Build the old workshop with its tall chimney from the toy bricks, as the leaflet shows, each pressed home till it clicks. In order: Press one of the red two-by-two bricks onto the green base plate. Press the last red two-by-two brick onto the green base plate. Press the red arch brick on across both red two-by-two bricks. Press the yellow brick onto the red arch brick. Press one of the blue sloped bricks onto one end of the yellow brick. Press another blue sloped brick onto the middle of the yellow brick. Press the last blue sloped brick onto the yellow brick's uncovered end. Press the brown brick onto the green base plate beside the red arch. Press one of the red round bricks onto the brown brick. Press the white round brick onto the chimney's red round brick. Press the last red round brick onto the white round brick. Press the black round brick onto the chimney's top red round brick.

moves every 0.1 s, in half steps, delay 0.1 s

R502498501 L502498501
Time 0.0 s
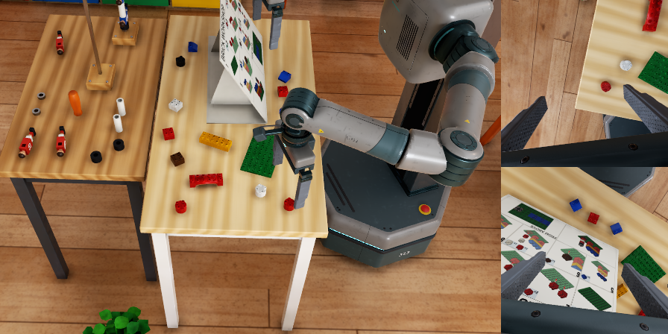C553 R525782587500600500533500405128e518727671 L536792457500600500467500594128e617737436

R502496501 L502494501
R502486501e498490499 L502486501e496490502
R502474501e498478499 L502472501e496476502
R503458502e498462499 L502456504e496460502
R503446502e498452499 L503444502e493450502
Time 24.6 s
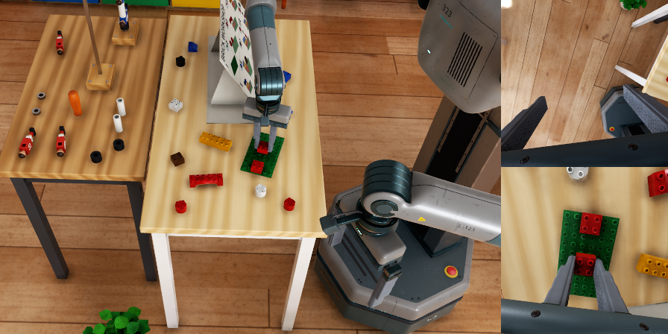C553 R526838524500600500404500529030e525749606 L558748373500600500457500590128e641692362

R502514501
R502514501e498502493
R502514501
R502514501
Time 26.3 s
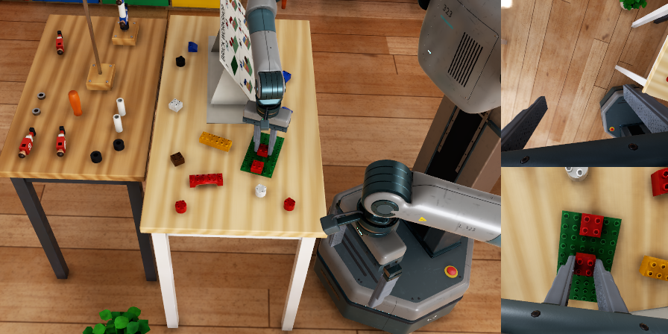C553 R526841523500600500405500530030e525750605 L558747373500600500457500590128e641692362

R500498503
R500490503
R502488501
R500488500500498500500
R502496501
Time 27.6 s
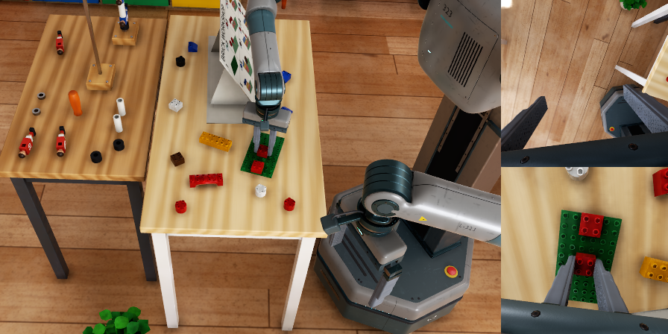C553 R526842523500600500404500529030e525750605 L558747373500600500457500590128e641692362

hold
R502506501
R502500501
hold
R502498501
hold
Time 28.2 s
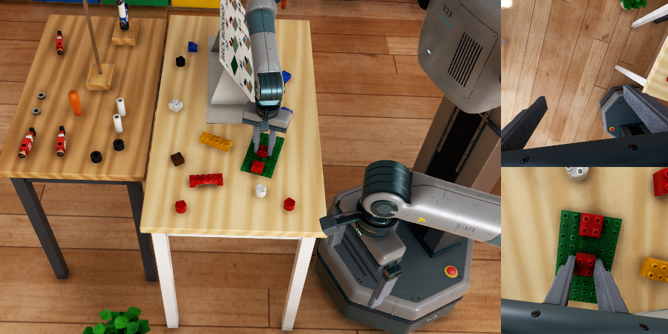C553 R526842523500600500404500529030e525751605 L557748373500600500457500590128e641692362

hold
R502498501500500500524
hold
hold
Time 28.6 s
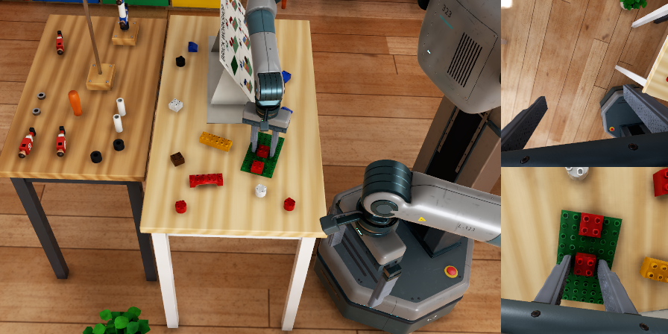C553 R526842523500600500404500529054e525750605 L558747373500600500457500590128e641692362

hold
R502496501
R502482501
R500464500499502502500
R492448497499508502500
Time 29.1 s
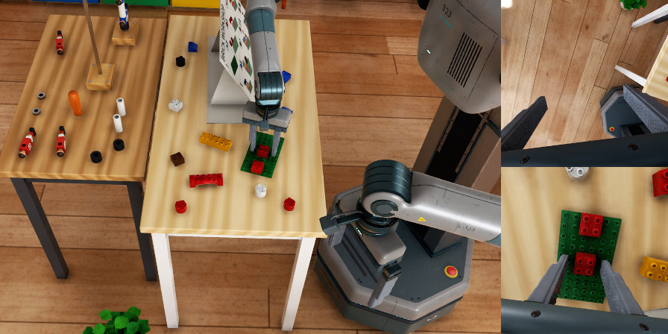C553 R526841523500600500404500529054e525750605 L558747373500600500457500590128e641692362

R483440489500516500500
R461450475500534500500
R438466459500552500500e481486457
R418484448500568500500e482498442
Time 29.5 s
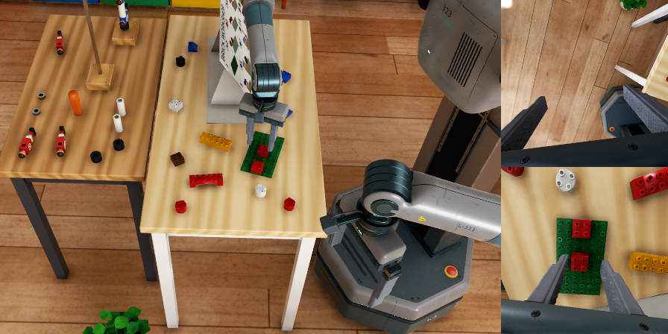C553 R522832521500600500409500540054e524747605 L558747373500600500457500590128e641692362

R406490441500576500500
R403496439500580500500
R403498439500582500500
R403500439499582502500
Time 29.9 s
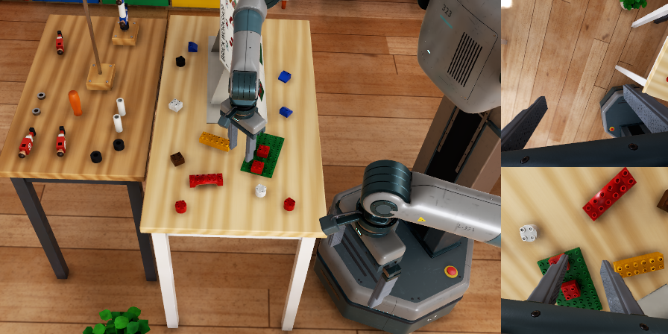C553 R506831511501600500434500575054e521747595 L557748373500600500457500590128e641692362

R404502437499582502500
R411508442500576503500
R420516450500566503500
R442526464500548503500
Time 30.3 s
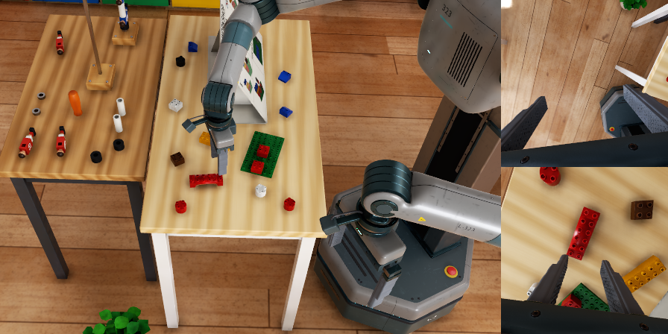C553 R491832501501600500474500597054e520749581 L558748373500600500457500590128e642692362

R465532480499528502500
R486526492499512502500
R496514499
hold
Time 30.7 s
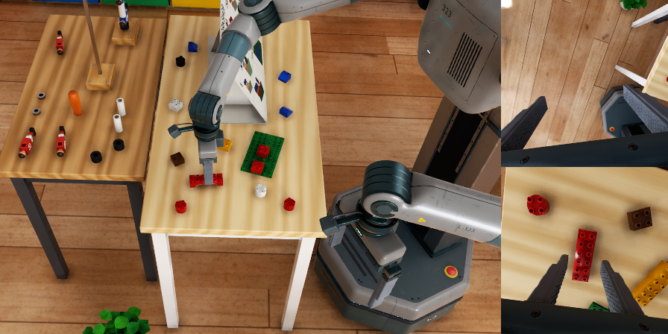C553 R485836497501600500491500600054e520751573 L558748373500600500457500590128e642692362

hold
hold
R496514502
R492528501
R494536501
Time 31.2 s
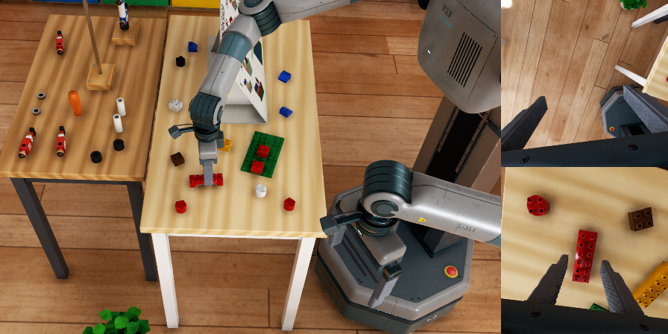C553 R484837497500600500491500600054e520752573 L558748373500600500457500590128e642692362

R497534500
R499522502
R502512501
hold
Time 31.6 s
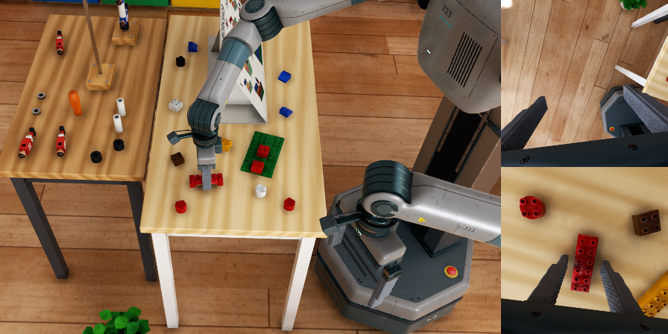C553 R483843497500600500491500600054e521755571 L558748373500600500457500590128e642692362

R502500501500502500460
R502498501500502500460
R502498501500500500460
R502498501499500502490
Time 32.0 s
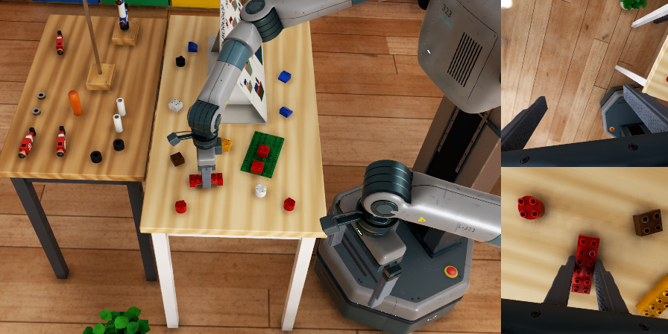C553 R483844496500600500491500600030e521755570 L558748373500600500457500590128e642692362

R500498503499500502490
R500498503500500500490
hold
hold
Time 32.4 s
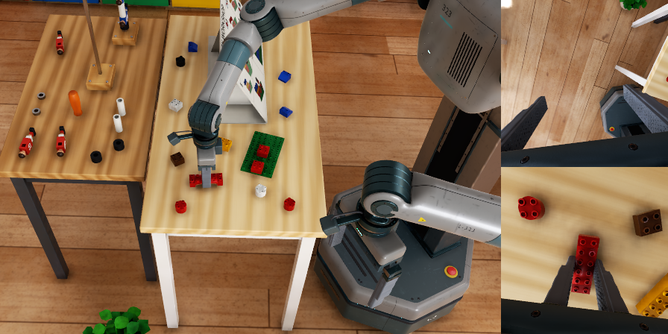C553 R483843497500600500491500600030e521755571 L558748373500600500457500590128e642692362

hold
hold
hold
R503480502
R505460504500498500500
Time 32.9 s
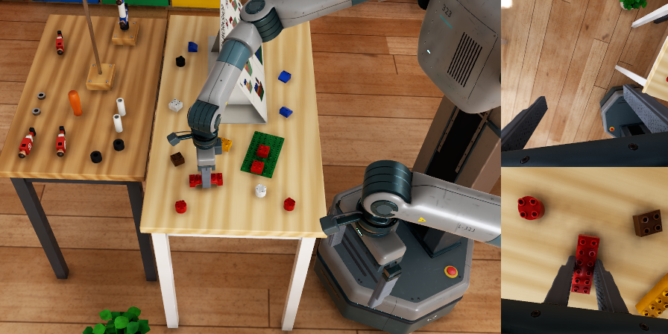C553 R483844496500600500491500600030e521755570 L558748373500600500457500590128e642692362

R512438507500492500500
R523428513500482500500
R547434524500462500500
R570450535500442500500
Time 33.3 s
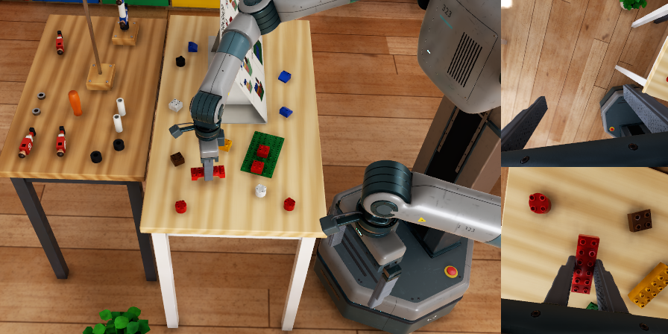C553 R485834497500600500485500599030e520751574 L558748373500600500457500590128e642692362

R589468545500426500500
R597478548501418498500
R601482549501416498500
R604486549501414498500e504482559
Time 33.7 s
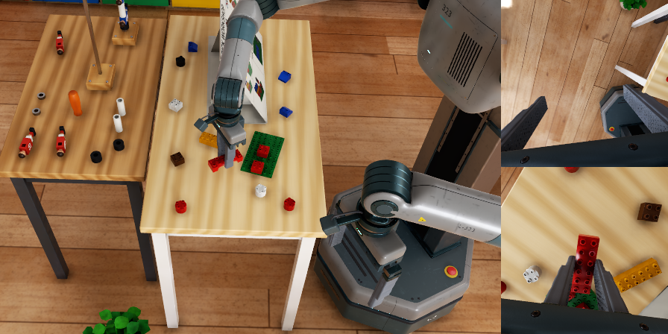C553 R499829504499600500447500585030e519748585 L558747373500600500457500590128e642692362

R602486548500414497500e503480554
R600490548500416497500
R589502542501428498500
R574518535501440498500
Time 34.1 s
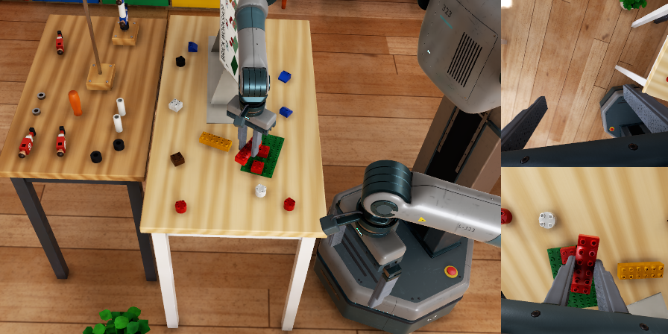C553 R515827512499600499414499550030e520745595 L558748373500600500457500590128e641692362

R550534524501460498500
R526540513
R511530506
hold
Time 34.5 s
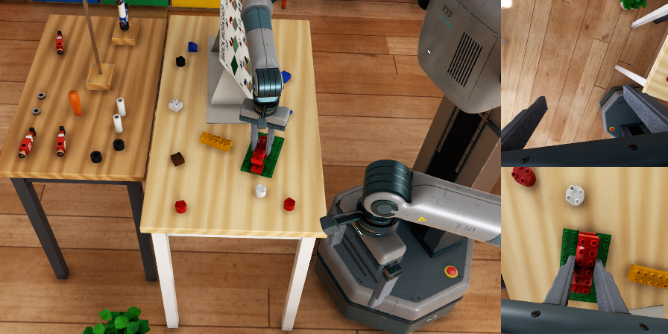C553 R523832516500600500405500530030e522746599 L558747373500600500457500590128e641692362

R502504501
hold
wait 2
R500502500
R501506498
